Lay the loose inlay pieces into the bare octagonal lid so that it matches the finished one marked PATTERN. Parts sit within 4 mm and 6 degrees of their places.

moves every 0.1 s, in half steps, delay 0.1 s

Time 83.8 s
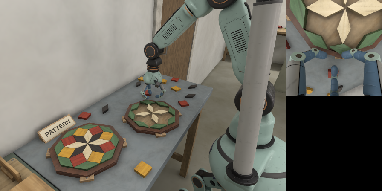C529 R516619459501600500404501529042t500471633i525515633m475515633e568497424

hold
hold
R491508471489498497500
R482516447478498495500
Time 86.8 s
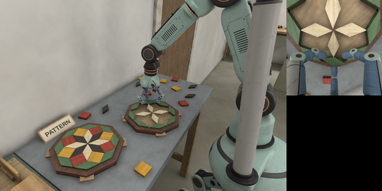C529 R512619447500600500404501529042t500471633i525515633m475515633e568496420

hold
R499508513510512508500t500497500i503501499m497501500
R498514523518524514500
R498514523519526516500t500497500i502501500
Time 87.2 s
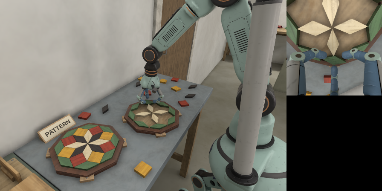C529 R512621449497600505406496535044t500470633i526515633m474515633e568496420

R497510519516520513500
R499506511510512508500
hold
hold
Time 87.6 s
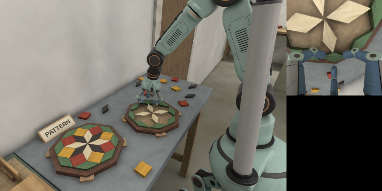C529 R511622453490598515412485545048t500468633i528516633m473516633e569495420

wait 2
R499508502t500505500i496498500m504498500
R499514502
R499514502t500504500i495497500m504498500
R500508502500498500500t500506500i495497500m504498500
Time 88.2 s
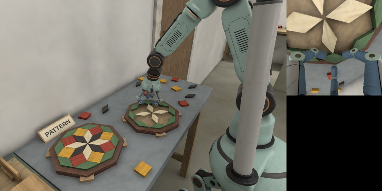C529 R511624453491598515412485545042t500471633i525515633m475514633e568496420

R500504500i495497500m504498500
Rt500505500i495497500m504498500
Ri495497500m504497500
Rt500499499i498499498m503498498
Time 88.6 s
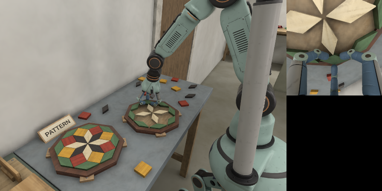C529 R511625453490598515412485545032t500477633i521511633m478513633e567496421

Rt500501498i495498496m506496496
hold
Ri495500498
Rm506498497
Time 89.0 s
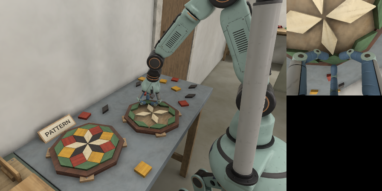C529 R511625453490598515412485544032t500476632i520510632m478512633e567496421

hold
hold
R500484500
R500472500500498498500m506497496
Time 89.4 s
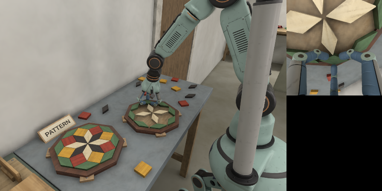C529 R511625453490598515412485545032t500476632i520510633m478512633e567496421

R499476502496490493500
R497490505490480486500
R497502505488478486500
R499506502491480488500
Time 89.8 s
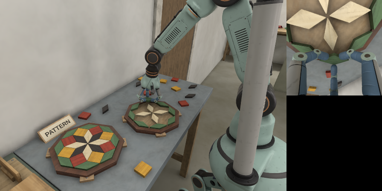C529 R511621453496599510407493536032t500476632i520510633m478512633e567496421

Ri495501498
R500500500500496498500
hold
hold
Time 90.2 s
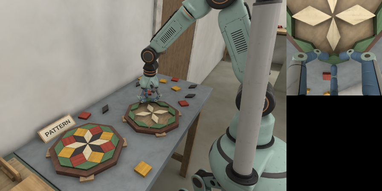C529 R511622453499600506404497530032t500477632i520511633m477512633e566497422

hold
R500504500
R500508500500498500500
R500510500t500501500
R500510500
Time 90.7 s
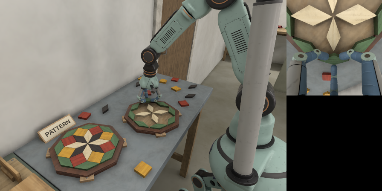C529 R511622453499600507404497529032t500477632i520511632m477512633e566498422

R500514502
R500516502m507497496
R500512502
R500506500
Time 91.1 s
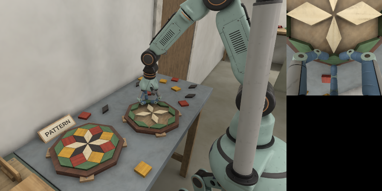C529 R511625454499600507404497529032t500477632i520511632m477512633e564499423

R500502500
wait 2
Rt500501500i498500499m504498498
Rt500500501i499500500m501500500
Rt500498500i502501500m498501500
Rt500495500i504502500m496502500
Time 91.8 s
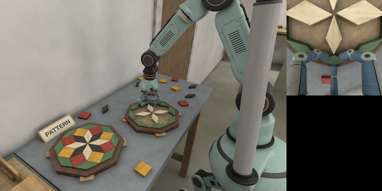C529 R511626454499600507404497529032t500476633i520510633m477512633e564499424

Rt500492500i508505500m493504501
Rm496503500
hold
Ri502502500
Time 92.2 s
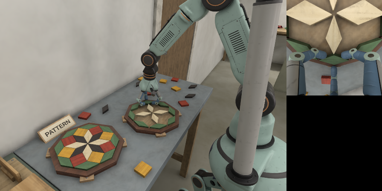C529 R511626454499600507404497529045t500469633i526514633m472515633e564499424

R500496500
R500488500
R500480506500498500500
R498474517498496499500
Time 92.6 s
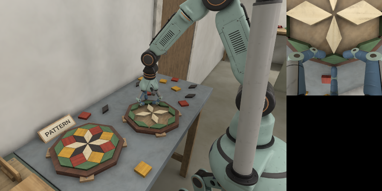C529 R511625454499600507404497529048t500468633i528516633m472516633e564499423

R498474542498492499500
R498480573496486499500
R499492595496482499500
R498504604496480499500
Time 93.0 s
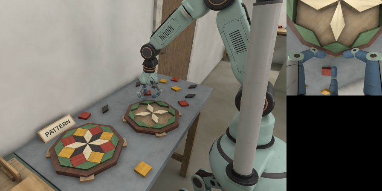C529 R510620462500600504403499523048t500468633i528516633m472516633e565499426

R498514598496482499500
R498524583498484499500
R499530560498488499500
R498528533500494500500
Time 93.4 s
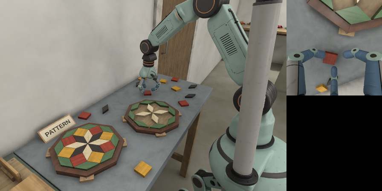C529 R510622483500600500400500509048t500468633i528516633m472516633e561507437

R500518515
R501508504502498500500
hold
R500500500500500500500
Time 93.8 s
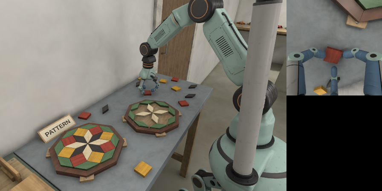C529 R510627488500600500400500506048t500468633i528516633m472516633e559510441

hold
hold
R498502500t500496504i503502505m497502505
R498504500t500497504
R500508500
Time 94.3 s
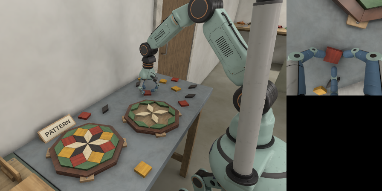C529 R510627488500600500400500506052t500466635i530517635m470517635e559510441

R500510500m499501501
R500512500
R500510500
R500506500
